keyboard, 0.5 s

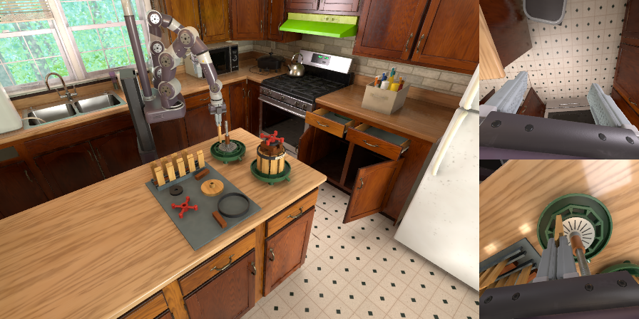R -146 665 1359, -1 100 -1, 95 1 32, 5. L -316 505 1857, 1 100 0, -37 1 93, 94. Base. Camera 1777, -2 57 82, 100 3 0

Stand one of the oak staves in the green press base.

R> d77 f3 w10 q32 x5 L> d1
